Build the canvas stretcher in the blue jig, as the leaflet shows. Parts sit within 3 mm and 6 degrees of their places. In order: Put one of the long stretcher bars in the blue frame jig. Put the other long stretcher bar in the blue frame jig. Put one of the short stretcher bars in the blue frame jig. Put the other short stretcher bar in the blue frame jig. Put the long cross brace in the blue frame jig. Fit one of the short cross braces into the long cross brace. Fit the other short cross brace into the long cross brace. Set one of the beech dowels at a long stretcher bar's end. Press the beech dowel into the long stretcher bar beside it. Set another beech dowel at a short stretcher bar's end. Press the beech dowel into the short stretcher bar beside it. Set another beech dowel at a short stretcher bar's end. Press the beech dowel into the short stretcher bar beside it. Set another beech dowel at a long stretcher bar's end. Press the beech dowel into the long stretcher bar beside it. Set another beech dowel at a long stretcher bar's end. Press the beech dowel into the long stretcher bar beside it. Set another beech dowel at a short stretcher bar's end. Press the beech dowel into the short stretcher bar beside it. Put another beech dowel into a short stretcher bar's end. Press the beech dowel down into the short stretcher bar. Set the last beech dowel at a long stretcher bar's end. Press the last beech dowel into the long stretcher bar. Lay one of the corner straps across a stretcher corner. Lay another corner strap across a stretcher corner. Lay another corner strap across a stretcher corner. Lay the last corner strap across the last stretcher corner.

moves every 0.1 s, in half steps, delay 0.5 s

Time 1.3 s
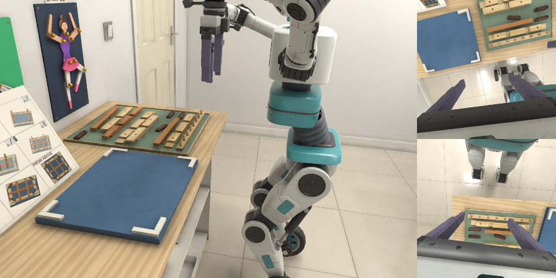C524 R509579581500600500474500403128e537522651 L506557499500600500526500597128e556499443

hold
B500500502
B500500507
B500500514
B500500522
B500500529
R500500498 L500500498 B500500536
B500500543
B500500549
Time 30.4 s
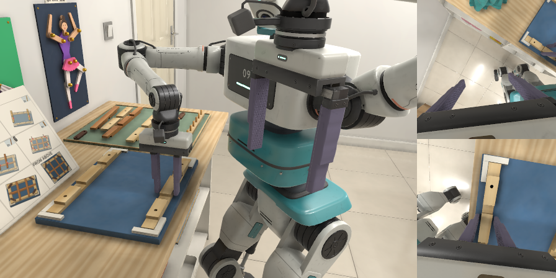C524 R478625439500600500402500519043e444546505 L531557358500600500454500589128e606499351

R468496594
R468500596e523498615
R466500598e535498617
R466500598e546500615
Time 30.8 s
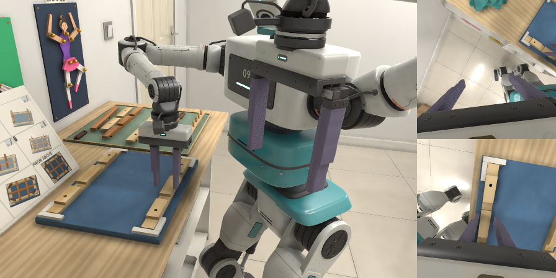C524 R476619444500600500402500519043e444542514 L532557358500600500453500589128e606499351

R467502598
R466500596
R466500598
R466500598
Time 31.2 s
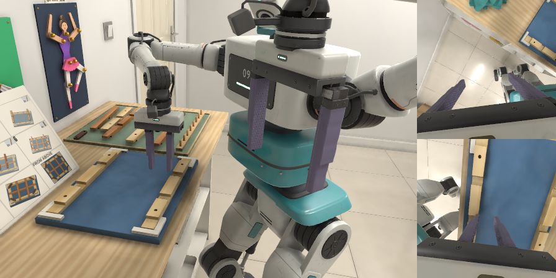C524 R468618464500600499402500519043e449542540 L531557358500600500453500589128e606499351

R466500598
R466500598
R466500598
R466500598
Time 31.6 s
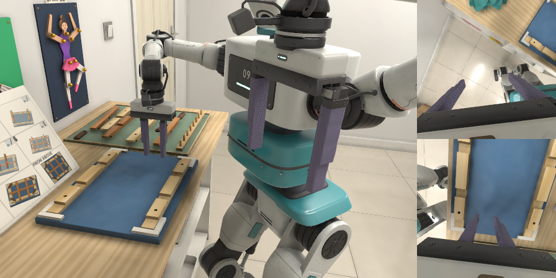C524 R462618483500600499402500519043e459544558 L531557358500600500454500589128e606499351

R466500598
R466500596
R466500596
R467500598e550512514
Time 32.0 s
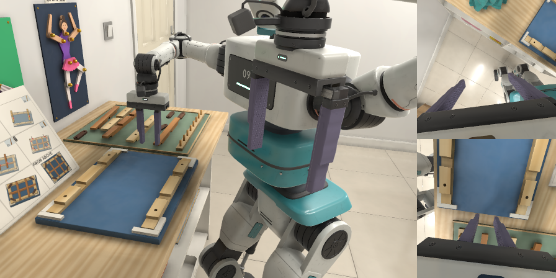C524 R454618504500600499402500519043e478547576 L531557358500600500453500589128e606499351

R468502596
R469508586
R474516573
R482524548
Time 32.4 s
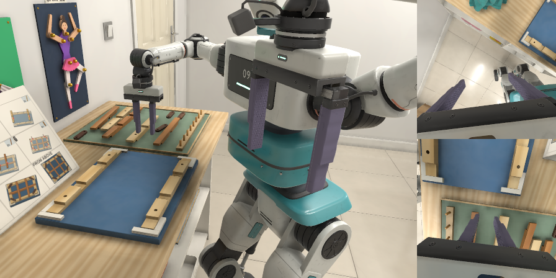C524 R447618526500600499402500519043e494549584 L531557358500600500453500589128e606499351

R490528525
R496518510
hold
hold
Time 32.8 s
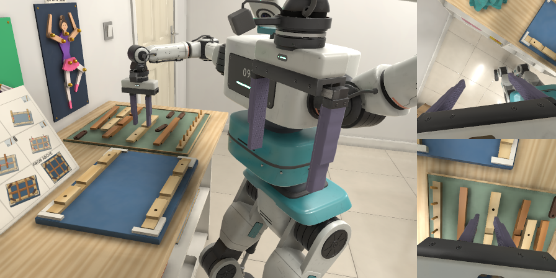C524 R439619548501600499402501519043e504550587 L531557358500600500453500589128e606499351

hold
hold
R500508500
R500518500
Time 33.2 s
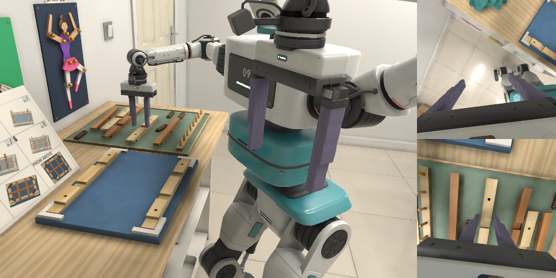C524 R437624553500600500402500519043e504550587 L531557358500600500454500589128e606499351

R500526498
R500526500e500506500
R500520500
R500512500
hold
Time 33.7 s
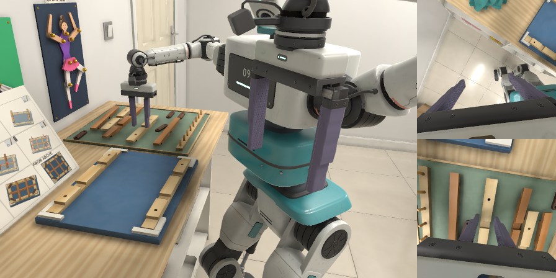C524 R437625553500600500402500519043e504550587 L531557358500600500453500589128e606499351

hold
R500500500500500500460
R500500500500500500460
R500500500500500500460
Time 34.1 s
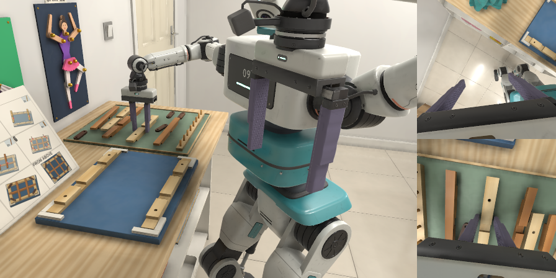C524 R437629553500600500402500519043e503551587 L531557358500600500453500589128e606499351

R500500500500500500460
R500500500500500500490
R500500500500500500490
R500500500500500500490
hold
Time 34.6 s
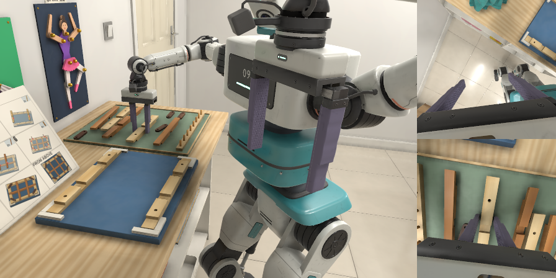C524 R437630553500600500402500519042e503551587 L531557358500600500453500589128e606499351

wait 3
R500480498
R501460494500502500500
R504446474500512500500
R508442451500522500500
R511458421500528500500
R512482401500532500500
R512496392500534498500
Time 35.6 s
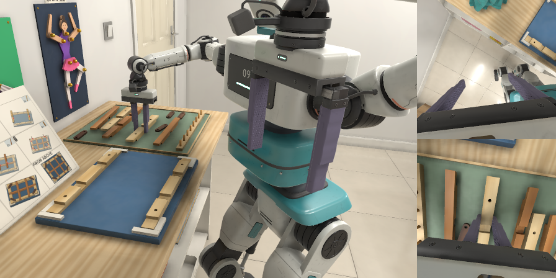C524 R437628553500600500402500519031e504551587 L531557358500600500453500589128e606499351

R510500390498536500500
R510500390498536500500
R508500390498534500500
R506500390498534500500
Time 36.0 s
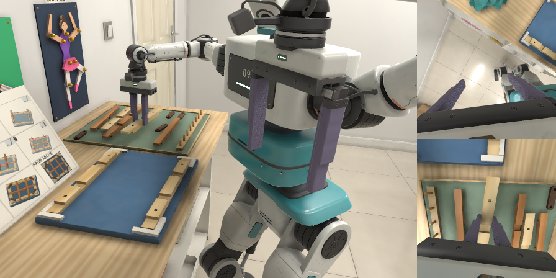C524 R439617542499600500406499533031e500550586 L531557358500600500453500589128e606499351

R504500389500536500500e415482435 Le502500500
R502500391500536500500
R498498390498536502500
R500500391498536500500
